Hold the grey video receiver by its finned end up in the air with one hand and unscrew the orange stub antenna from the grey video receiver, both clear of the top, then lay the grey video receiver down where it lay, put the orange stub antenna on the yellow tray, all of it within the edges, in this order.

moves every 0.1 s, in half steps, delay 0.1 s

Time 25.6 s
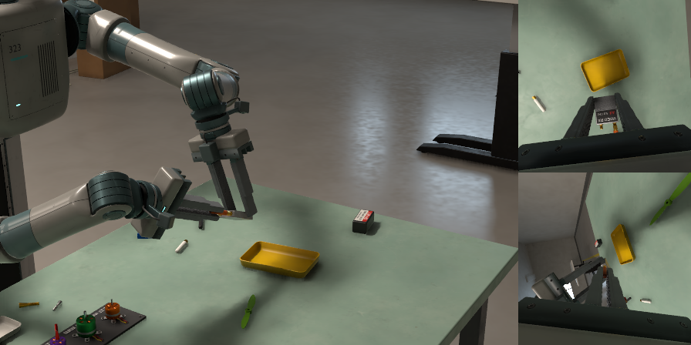C521 R475671641565541564464591479008e357677623 L487680657528595489576471441045e468635748

R496496499421450423500
R498496502449470451500
hold
hold
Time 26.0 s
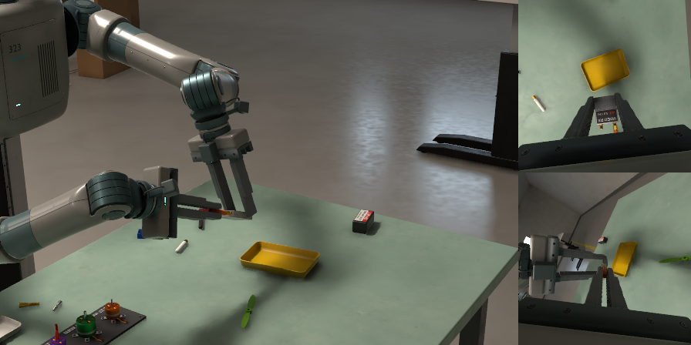C521 R475671641565541564501584445008e358677623 L487680657528595489576471441045e468635748

R498496502498498498500
hold
hold
hold
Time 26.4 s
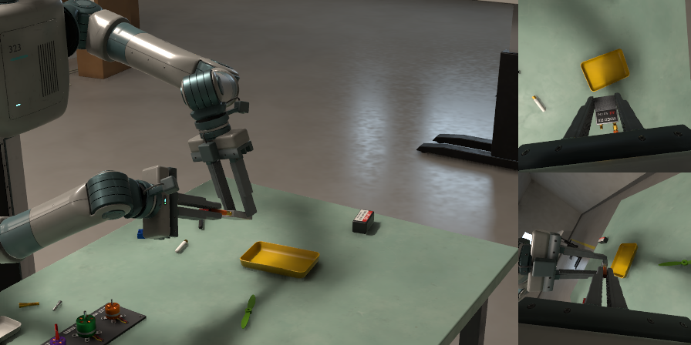C521 R475671641565541564504582444008e358677623 L487680657528595489576471441045e468635748

R498496502500500500511
hold
R498496502505504505500
R500498502532520529500
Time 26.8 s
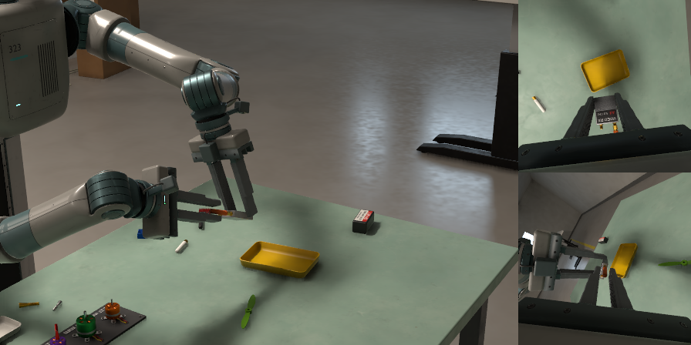C521 R475671641565541564504582444019e357677623 L487681658528595489576471441045e468635748

R500498502560538558500
R499498504583550580500e506498503
R499498504591556589500
R499498504595558592500
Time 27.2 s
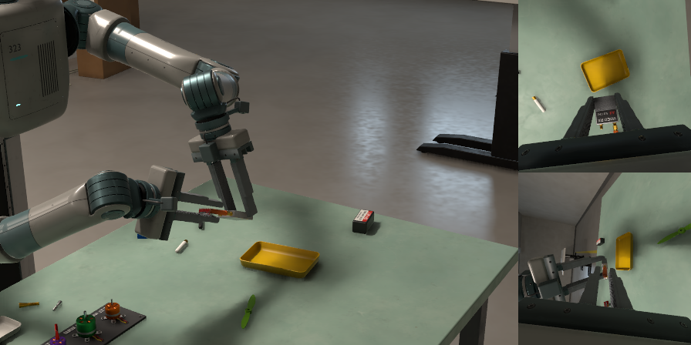C521 R475671641565541564467591476019e357677623 L487680658528595489576471441045e468635748

R499498504595560592500
R500498502595560592500e504500501
R500498502595560592500
R499498504597560592500
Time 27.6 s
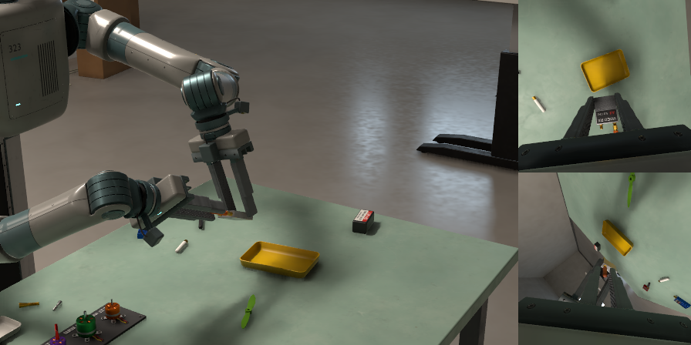C521 R475671641565541564425550544019e357677623 L487681658528595489576471441045e468635748

R499496504596560594500
R497496504596560594500e504498501
R500498502595560592500
R499498504595560592500
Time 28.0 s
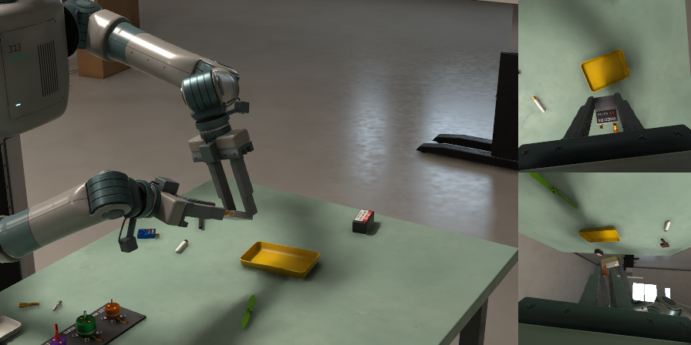C521 R475671641565541564440476576019e357676622 L487680658528595489576471441045e468635748

R499498504595560592500
R499498504597560592500
R499498504597560592500e504498499
R499498504597560592500
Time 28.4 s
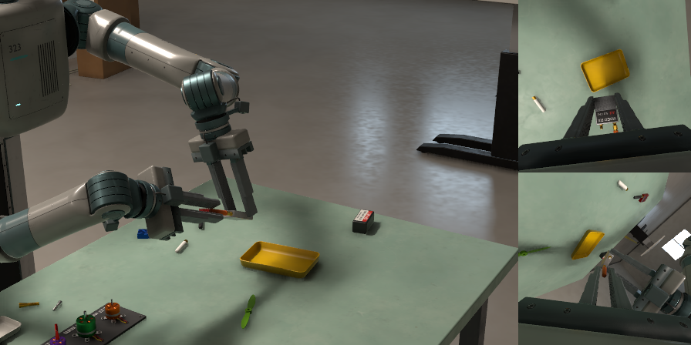C521 R475671641565541564486423563019e356676622 L487680658528595489576471441045e468635748

R499498504596558594500
R499498504596558594500
R500496502594560594500e506496499
R500498502594560594500
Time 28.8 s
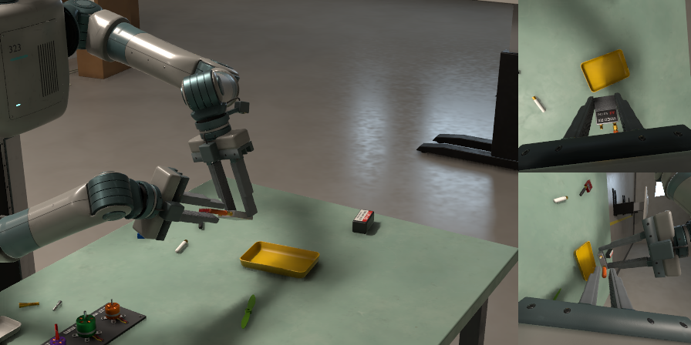C521 R476671641565541565552415501019e356675621 L487680658528595489576471441045e468635748

R500496502594560594500
R499498504595560592500
R500498502595560592500
R499498504595560592500
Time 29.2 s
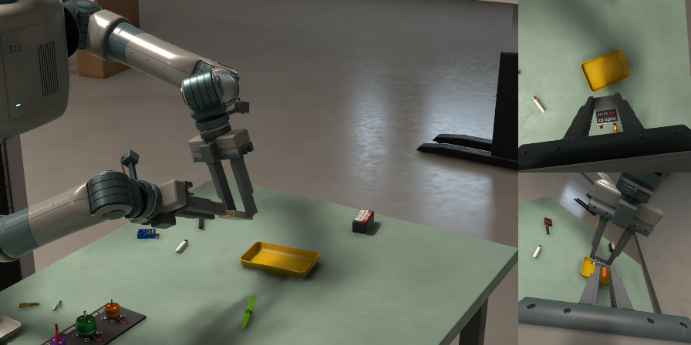C521 R476671641565541564576458450019e356675621 L487680658528595489576471441045e468635748

R500496502597560592500e504494499
R499496504596558594500
R499498504591556589500
R499498504565540563500
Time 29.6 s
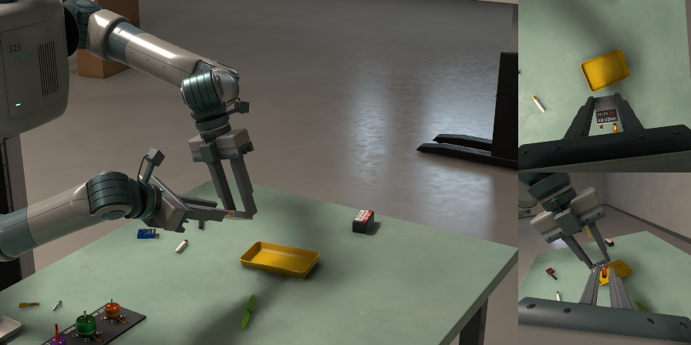C521 R476671641565541564556532423019e355674620 L487680658528595489576471441045e468635748

R497498504537522534500
hold
R498498502503502505481
hold
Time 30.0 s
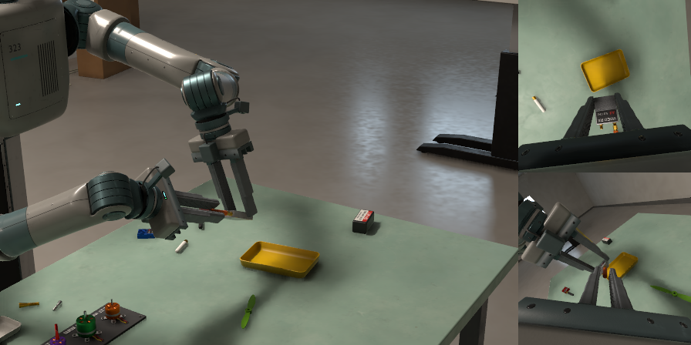C521 R476671641565540565536559427014e355673619 L487680658528595489576471441045e468635748

hold
hold
R499498504495498495500
R499498504470482471500
R499498504440464442500e511508510
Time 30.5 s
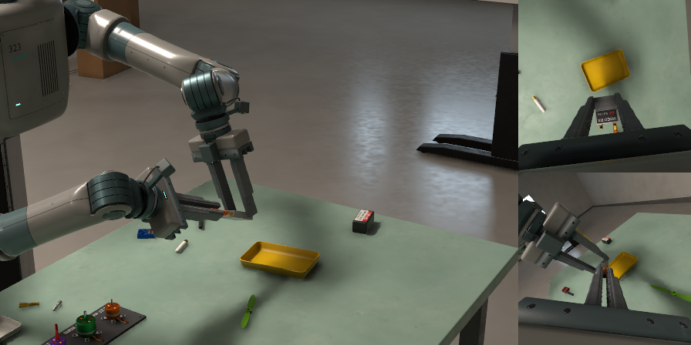C521 R476671641565541564536558427008e355673619 L487680658528595489576471441045e468635748

R500496502417448420500
R500496502409442411500
R500496502405442408500
R499498504406442406500
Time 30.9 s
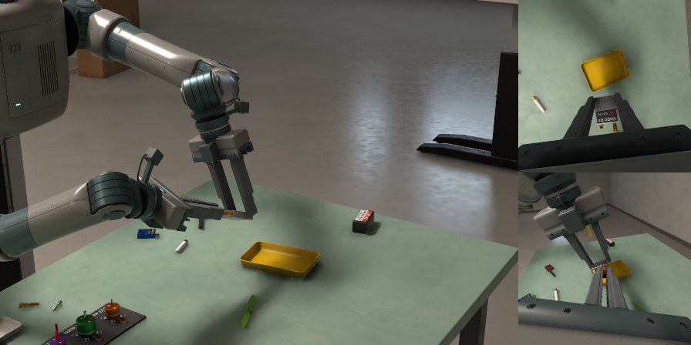C521 R476671641565541565568509427008e356674620 L487680658528595489576471441045e468635748

R497498504404442406500e509508509
R499498504404440406500
R500496502404440406500
R500498502406440406500
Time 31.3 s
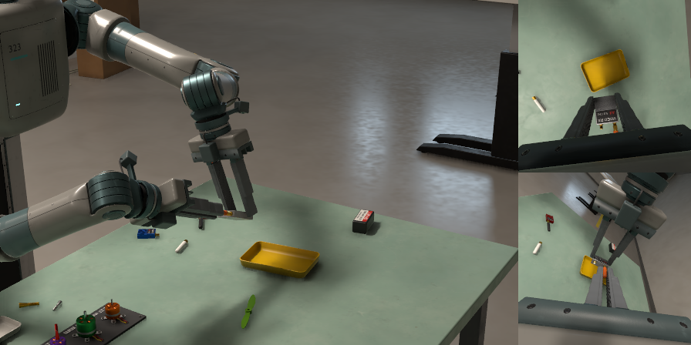C521 R476671641565541564572439467008e356675621 L487680658528595489576471441045e468635748

R500498502406440406500
R499498504404442406500
R499496504404442406500e509506507
R499496504404440406500
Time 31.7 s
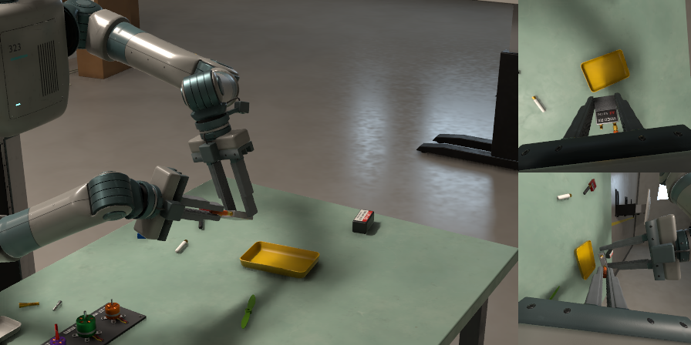C521 R476671641565541564529409529008e356675621 L487680658528595490576471442045e468635748

R499496504406440406500
R500498502406440406500
R500498502406440406500
R500498502404440406500e509504507
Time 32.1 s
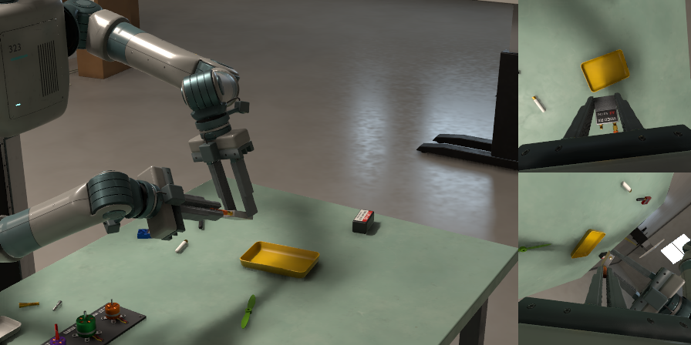C521 R476671641565541564460446574008e357676622 L487680658528595489576471441045e468635748

R499496504404440406500
R499496504404440406500
R499496504406440406500
R498496502406440406500
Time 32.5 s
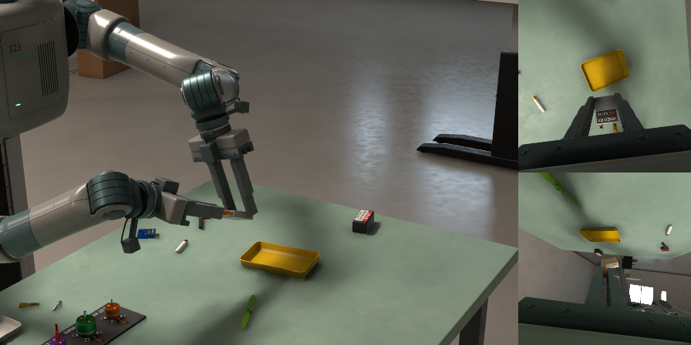C521 R476671641565541564427510568008e357676623 L487680658528595489576471441045e468635748

R498496502406440406500e507504505
R498496502404440406500
R498496502404440406500
R496496501404440406500
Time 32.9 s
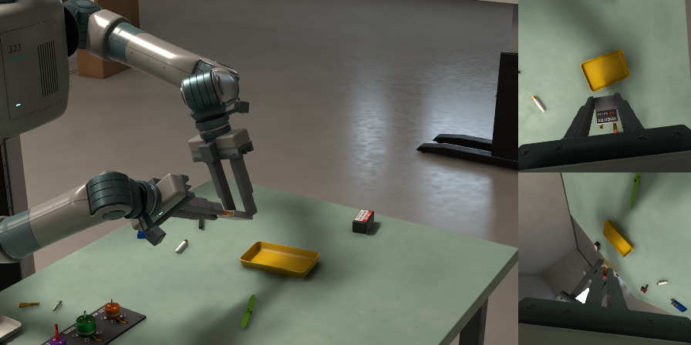C521 R475671641565541564435574519008e357677623 L487680657528595489576471441045e468635748

R496496501405440408500e507502505
R496496499410444413500
R496496499435460437500
R498496502463478464500
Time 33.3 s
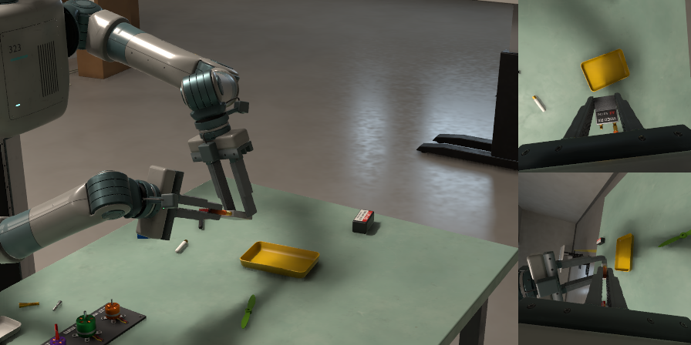C521 R475671641565541564485590458008e358677623 L487680657528595489576471441045e468635748

hold
hold
hold
hold
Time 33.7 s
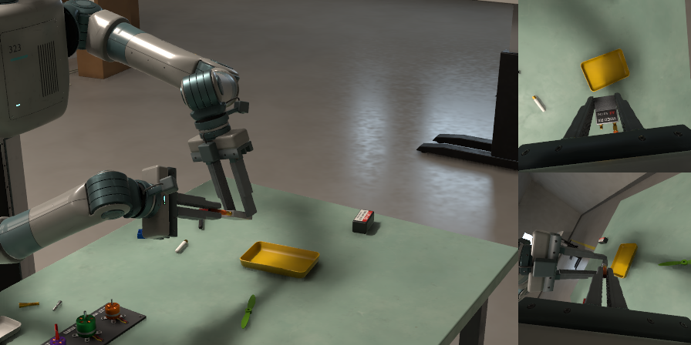C521 R475671641565541564504582443008e357677623 L487680657528595489576471441045e468635748

R498496502500500500511
hold
hold
hold
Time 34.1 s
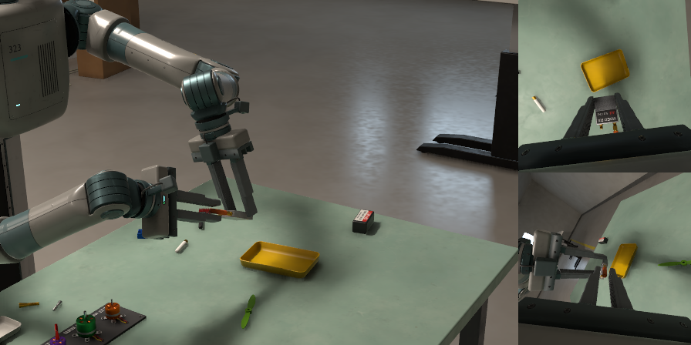C521 R475671641565541564504582443019e357677623 L487680658528595489576471441045e468635748

R500498502518510517500
R500498502546528544500
R500498502572544570500
R499498504588554585500e506498501
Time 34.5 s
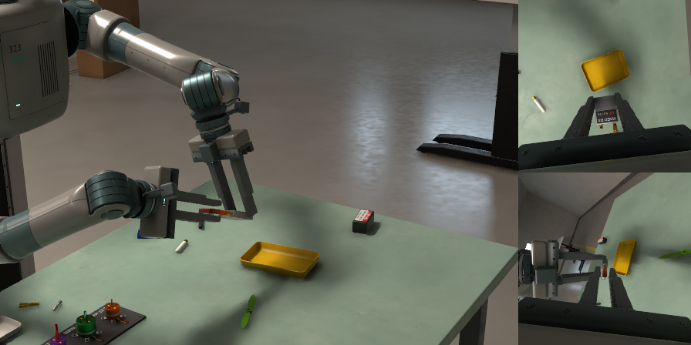C521 R475671641565541564488589456019e357677623 L487681658528595489576471441045e468635748

R499498504593558592500
R499498504595560592500
R499498504597560592500
R498498502597560592500e504498501
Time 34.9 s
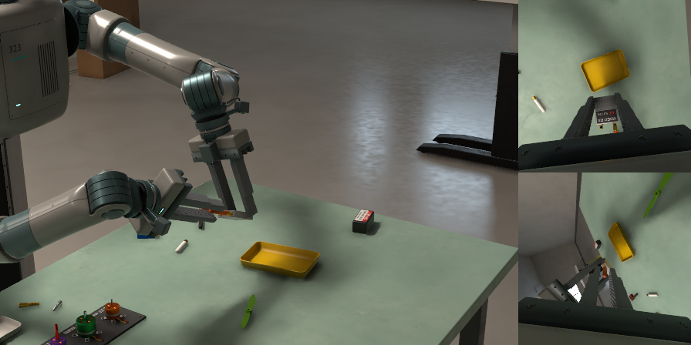C521 R475671641565541564437577515019e357677623 L487680658528595489576471441045e468635748

R498498502596560594500
R499498504596560594500
R499498504594560594500
R499498504595560592500e506498501
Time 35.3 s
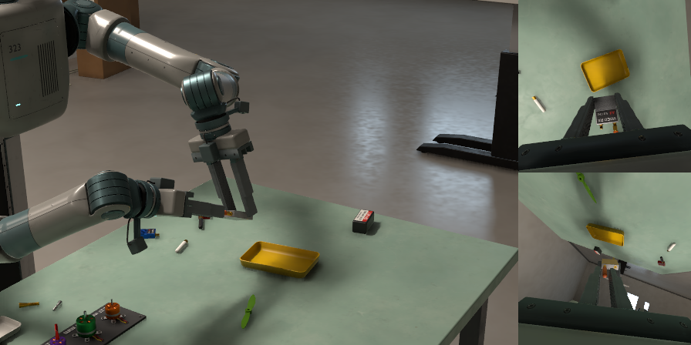C521 R475671641565541564426514566019e357676622 L487680658528595489576471441045e468635748

R499498504595560592500
R499498504597560592500
R499498504597560592500
R500498502597560592500
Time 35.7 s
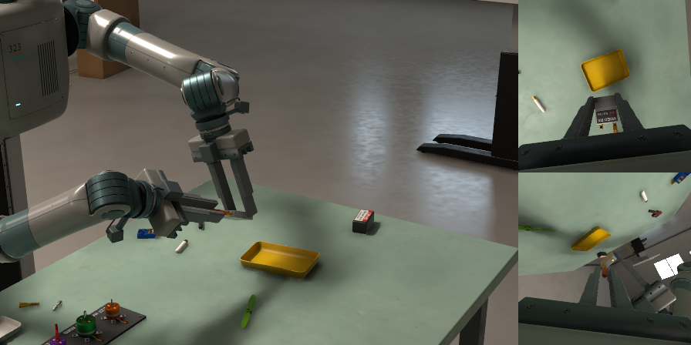C521 R475671641565541564471435570019e356676622 L487680658528595489576471441045e468635748

R500496502595560592500e506498499
R500496502594560594500
R499496504594558594500
R499498504596560594500
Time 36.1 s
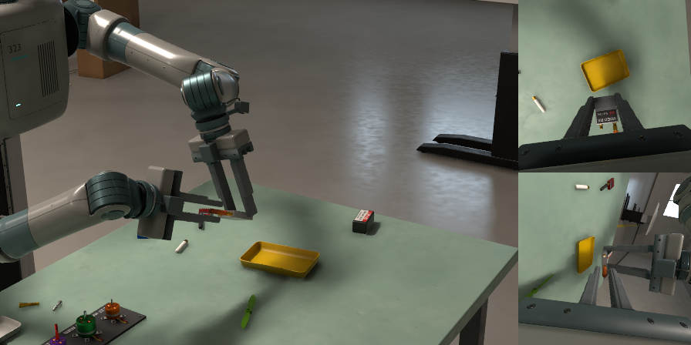C521 R475671641565541564525409533019e356676622 L487681658528595489576471441045e468635748

R499498504597560592500
R499498504595560592500e502496498
R499498504595560592500
R500498502594560594500
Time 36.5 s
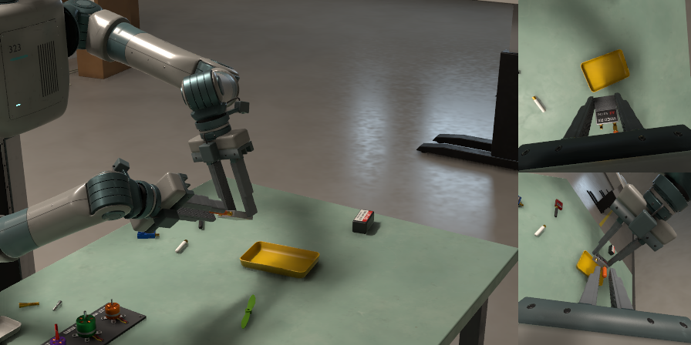C521 R475671641565541564570435470019e356675621 L487680658528595489576471441045e468635748

R500498502596560594500
R500496502596560594500e504496499
R499498504597558592500
R499498504595558592500
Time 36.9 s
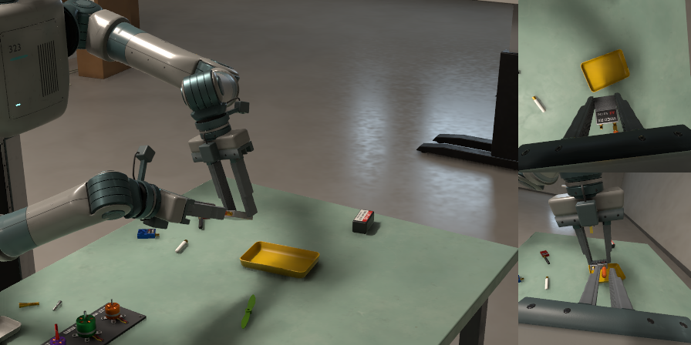C521 R476671641565541564569505427019e355674620 L487681658528595489576471441045e468635748

R499498504579548577500
R497496504551532549500
hold
hold
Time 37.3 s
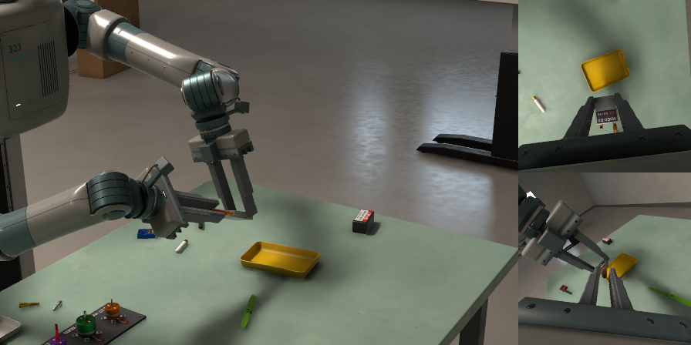C521 R476671641565540564537557427019e355673619 L487680658528595489576471441045e468635748

R500498502502500502481
hold
hold
hold
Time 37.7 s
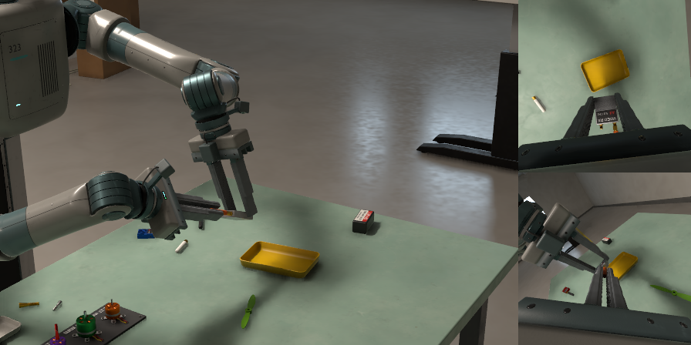C521 R476671641565540565535559428008e355673619 L487680658528595489576471441045e468635748

R499496504482490483500
R499496504454472456500
R499496504426456430500
R500498502412446415500e511508510
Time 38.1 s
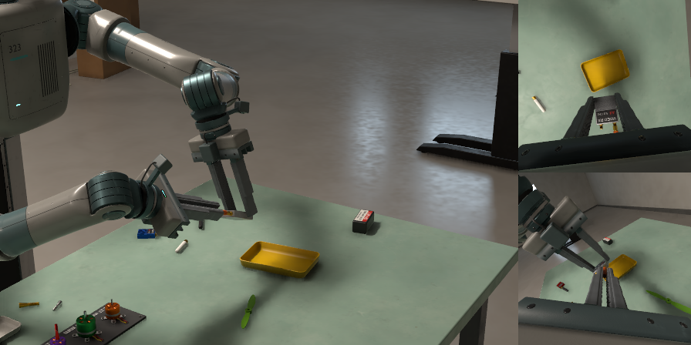C521 R475671641565541564549543424008e355673619 L487680658528595489576471441045e468635748

R500498502407442408500
R500498502406440406500
R499498504404442406500
R499496504404442406500
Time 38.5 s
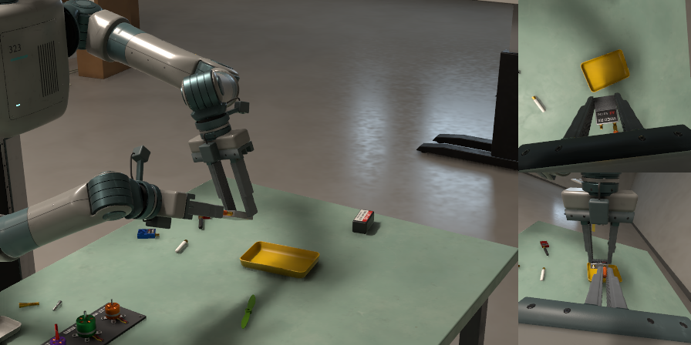C521 R476671641565541565576462447008e356674620 L487681658528595489576471441045e468635748

R499496504404442406500e509506509
R500496502404440406500
R500498502404440406500
R500498502406440406500
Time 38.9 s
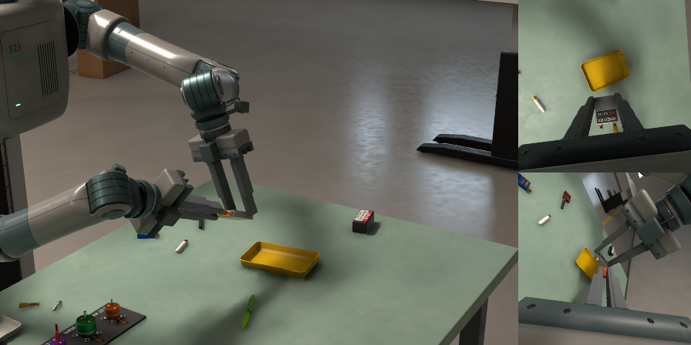C521 R475671641565541564555416498008e356675621 L487680658528595489576471441045e468635748

R499498504406442406500
R499498504406442406500e509506509
R499496504404440406500
R499496504404440406500
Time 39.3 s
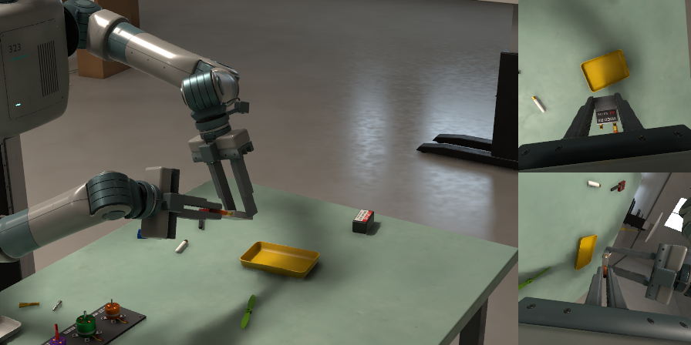C521 R475671641565541564498417555008e356675621 L487680658528595489576471441045e468635748

R499498504404440406500
R499498504406440406500e509506507
R499498504406440406500
R499496504406440406500
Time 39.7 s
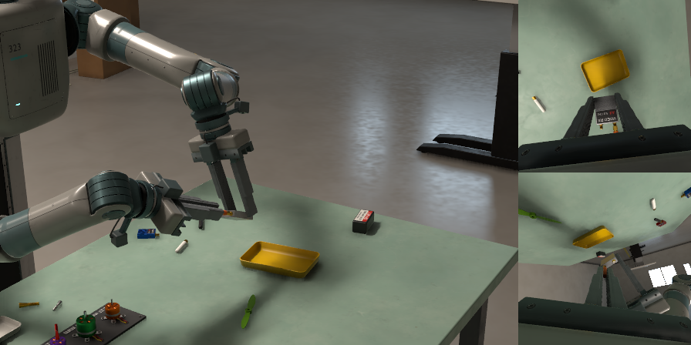C521 R475671641565541564442472576008e357676622 L487680658528595489576471441045e468635748

R500496502404440406500
R498496502404440406500
R498496502404440406500e509504507
R498496502406440406500
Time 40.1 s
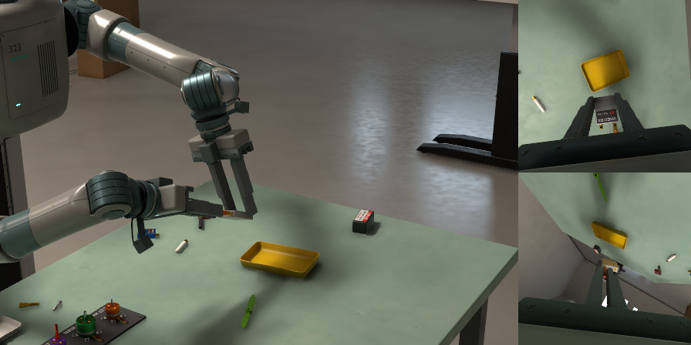C521 R475671641565541564425546547008e357676622 L487680658528595489576471441045e468635748

R498496502405440408500
R498496502405440408500
R496496501404440406500
R496496499404440406500
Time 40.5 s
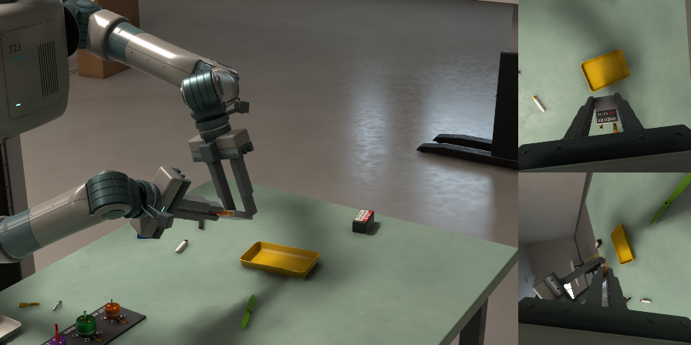C521 R475671641565541564463591479008e357677623 L487680657528595489576471441045e468635748

R496496499421450423500e507502505
R498496500449468451500
R498496502
R498496502
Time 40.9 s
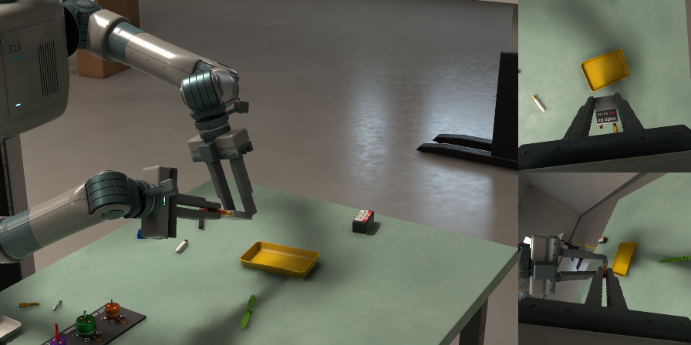C521 R475671641565541564502584445008e357677623 L487680657528595489576471441045e468635748

hold
hold
R498496502500500500511
hold
